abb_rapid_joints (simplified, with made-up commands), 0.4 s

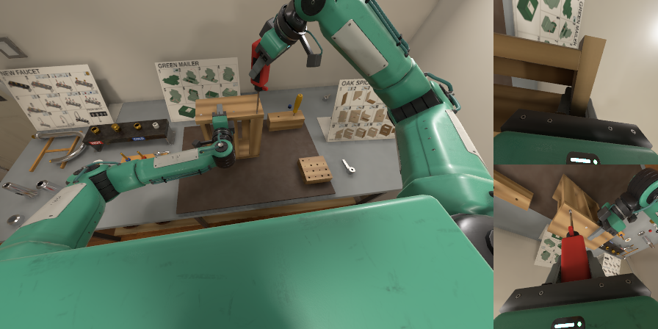R joints 77 38 -52 112 78 -92 21, 593 -117 442, 37 38 -85, -71 70 0, 42. L joints 55 22 -85 110 -33 -84 -3, 638 14 276, 100 -1 0, 0 0 100, 18. Torso joints 786. Base. Head -9 58. Camera 122 -11 702, 52 -8 -85, -15 -99 0
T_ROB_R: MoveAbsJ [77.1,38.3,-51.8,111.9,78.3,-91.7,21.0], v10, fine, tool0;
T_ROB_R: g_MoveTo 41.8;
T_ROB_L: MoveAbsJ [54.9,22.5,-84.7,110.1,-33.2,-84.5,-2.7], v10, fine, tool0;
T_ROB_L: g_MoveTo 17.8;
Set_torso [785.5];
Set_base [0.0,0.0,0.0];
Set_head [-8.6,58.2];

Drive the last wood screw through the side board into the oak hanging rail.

T_ROB_R: MoveAbsJ [75.9,38.3,-52.7,112.0,76.9,-90.9,21.5], v30, fine, tool0;
T_ROB_R: g_MoveTo 31.8;
T_ROB_L: MoveAbsJ [54.9,22.5,-84.7,110.2,-33.7,-84.5,-2.5], v10, fine, tool0;
T_ROB_L: g_MoveTo 0.0;
